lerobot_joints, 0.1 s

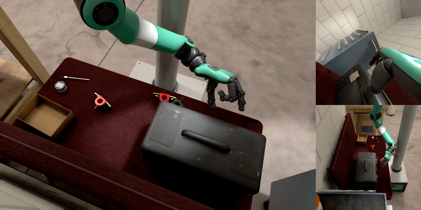R joints -137 -24 75 -91 -77 107, 116 305 199, 57 50 -66, 12 74 66, 60, tips 21 3 153, 22 113 154, 9 55 93. Camera 543 188 844, -46 -15 -88, -36 93 2
{"j1.pos": -137.2, "j2.pos": -24.3, "j3.pos": 75.4, "j4.pos": -91.1, "j5.pos": -76.9, "j6.pos": 107.0, "grip.pos": 51, "thumb_x.pos": 21.5, "thumb_y.pos": 3.1, "thumb_z.pos": 153.1, "index_x.pos": 21.5, "index_y.pos": 112.8, "index_z.pos": 154.5, "middle_x.pos": 8.9, "middle_y.pos": 54.7, "middle_z.pos": 92.8}

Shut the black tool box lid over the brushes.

{"j1.pos": -132.5, "j2.pos": -25.2, "j3.pos": 83.5, "j4.pos": -92.6, "j5.pos": -73.3, "j6.pos": 99.7, "grip.pos": 51, "thumb_x.pos": 21.5, "thumb_y.pos": 3.0, "thumb_z.pos": 153.1, "index_x.pos": 21.2, "index_y.pos": 112.6, "index_z.pos": 154.3, "middle_x.pos": 8.9, "middle_y.pos": 54.1, "middle_z.pos": 92.8}
